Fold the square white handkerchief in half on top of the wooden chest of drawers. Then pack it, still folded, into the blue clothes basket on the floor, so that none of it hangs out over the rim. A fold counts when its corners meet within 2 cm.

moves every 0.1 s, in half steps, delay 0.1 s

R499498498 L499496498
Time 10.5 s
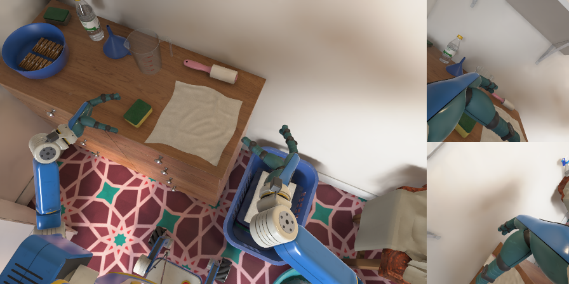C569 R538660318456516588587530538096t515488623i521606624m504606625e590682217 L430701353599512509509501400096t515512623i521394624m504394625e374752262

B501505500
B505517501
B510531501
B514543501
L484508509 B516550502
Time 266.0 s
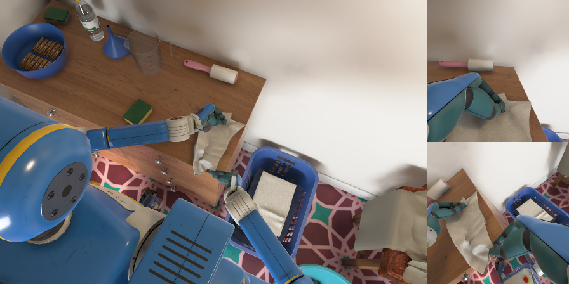C569 R508737316427547549565569531000t515539626i516553626m506545563e559669214 L516745369571570495493500400000t514458623i517451625m506455563e399706329

R497498499
hold
hold
hold
L498490501
L506478498
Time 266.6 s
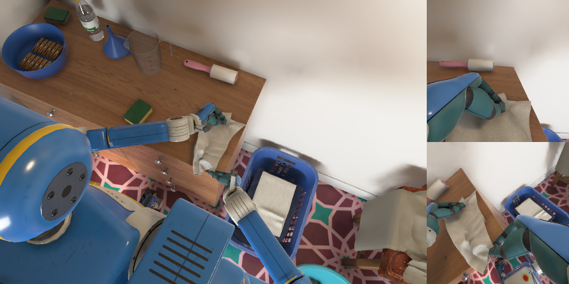C569 R508737316427547550565570530000t515539626i516553626m506545563e559669214 L516745369571571495493500400000t514458623i517451625m506455563e399706329

L523468493
L536468487
L547480483t511475484i505522483e546492500
L550498484t510480488i503515488e549492497
L540514486t510481489i504513490e543494493
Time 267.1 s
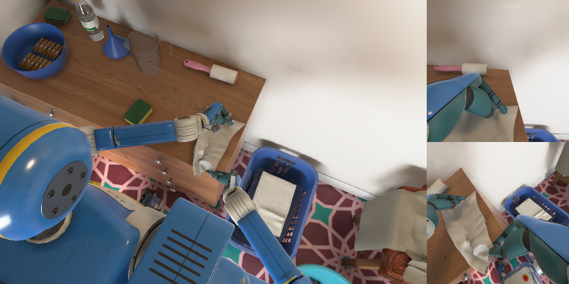C569 R508737316427547549565570530000t515539626i516553626m506545563e559669214 L524740367570571495493500400000t509443616i521470616m506454562e405705330

L525522492t509487493i503509493m500500498
L510524494t507495497i502503498m500499498
L503520497t505502501i500496503
L498512496t504509504i500489506m500499498
L500504500t504507504i500494504m500501498
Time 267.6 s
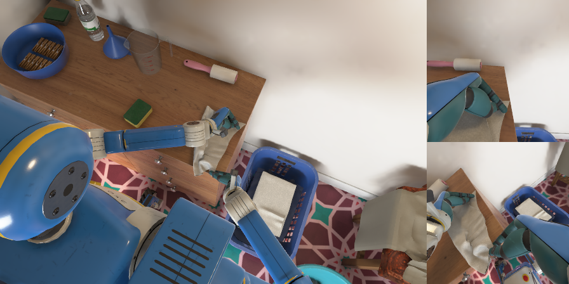C569 R508737316427547549565570530000t515539626i516553626m506545563e559669214 L529746365570571495493500400000t510443615i520466618m506453561e412705327

L501500508t506492497i504510493m500502501
L504500520t507481489i506521483m500502502
R501498502 L505500528t508481488
R502498504 L505502533t509481489i504516487
R502500510 L506500534i503511491
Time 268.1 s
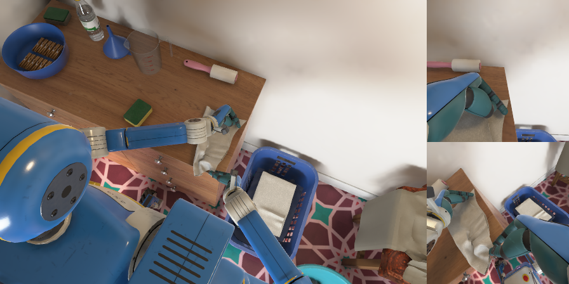C569 R508737316427547550565570530000t515539626i516553626m506545563e559669214 L531746369570571495493500400000t509441614i522475612m506454561e413704329

R502502516e508502518 L506500534i502506496
R505502522 L508498534t509485492i501507495
R506502526 L508498534
R506502526 L508498534i502510491
R506502524 L508498534i503511490
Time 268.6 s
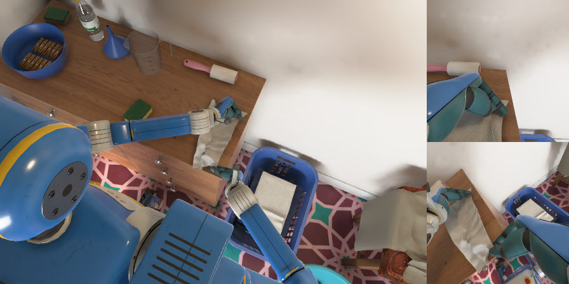C569 R510738321427547550565570530000t515539626i516553626m506545563e560670218 L533746377570571495493500400000t511440615i521473614m506453562e417700332

R507504521 L507498532e519480520
R505502517 L505498528i502508494
R503500512 L503498518
hold
L497496499t507485491i503510491
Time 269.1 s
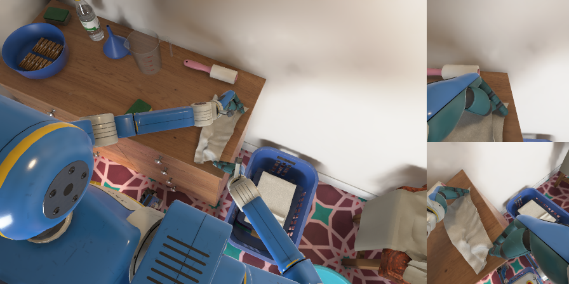C569 R512739325427547549565570530000t515539626i516553626m506545563e561672222 L535746384570571495493500400000t512439615i521474614m506453562e421697336

hold
Li502510491
Li502508494
hold
R498498496
Li503510491
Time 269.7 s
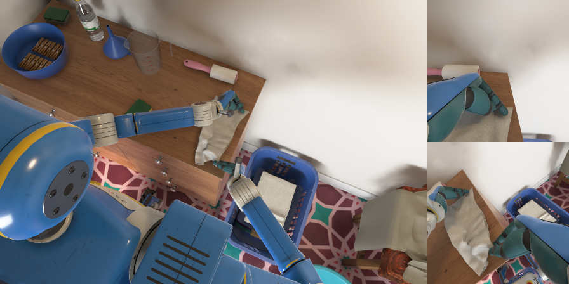C569 R511739325427547549565570530000t515539626i516553626m506545563e561672222 L535746384570571495494500400000t512439615i521474613m506453562e421697336

Li503511490
R497496499 Li503510491
Li502508494
Li501507495
Lt506487493i501505496m501502499e501494508
Lt504494497i501501499m500500499e500484522
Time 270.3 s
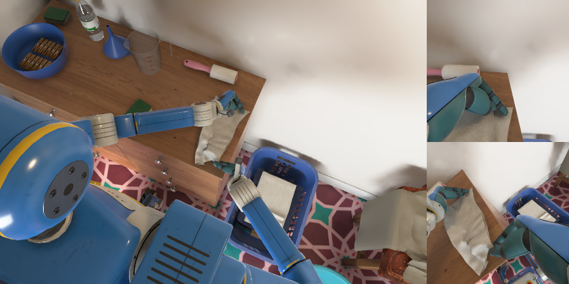C569 R511739325427547550565570530000t515539626i516553626m506545563e561672222 L535746384570571495493500400000t512439615i521474613m506453563e421697336

Lt504500501i500497503m500499498e500476532
Lt506489494i502505497m500501499e501472534
L496494500t508485491i502509492e500472537
L493480499t505496498i500501498m501503502e491474536
L486462497t501517505i496476508m501505506e480480534
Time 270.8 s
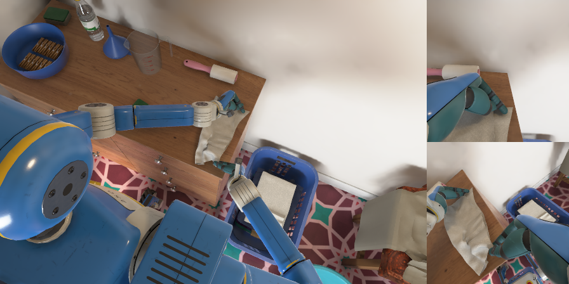C569 R511739325427547549565570530000t515539626i516553626m506545563e561672222 L535746384570571496494500400000t512440615i521472615m506452563e420692343

L475446493497498499500t499529508i494462513m501506509
L462440481493494499500t500531508i494458513m500503511
R496496495 L439444463487484495500t501525506
R495496493 L421452446480478493500t506515503
R495494493 L411458437477474492500t505506501
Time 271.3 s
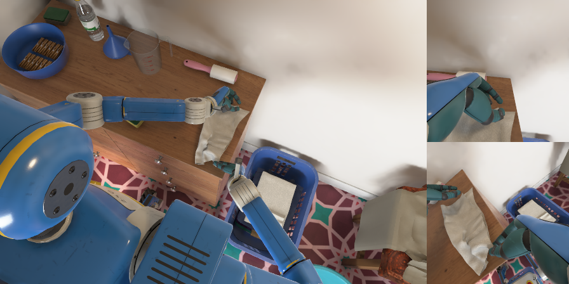C569 R511739325427547549565570530000t515539626i516553626m506545563e561672222 L527735380572570496499496400007t510468623i516436625m506457573e410691348

R495494493 L410460436475472493500m500500501
R495496493 L412464435475470493500
R495496493 L418468433475470493500e447534457
R495496493 L422474433475470493500
R495496493 L430480432475472493500
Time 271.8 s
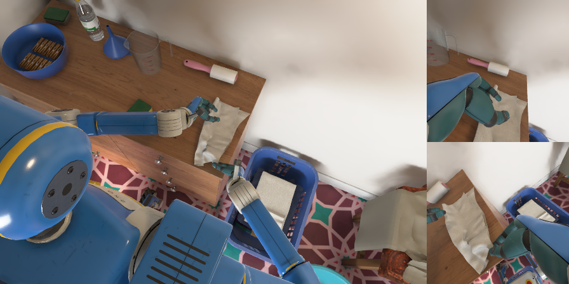C569 R511739324427547550565570530000t515539626i516553626m506545563e561672220 L506725365576565500521475406015t515474624i515432625m506457574e392700340

R495496493 L437488431475470493500e473534442
R495496493 L445494432475470493500e482532440
R497496493 L452502431475470493500e486530436
R498496494 L459508433475470493500e490528430
R496494495 L463512431474470494500e493526425
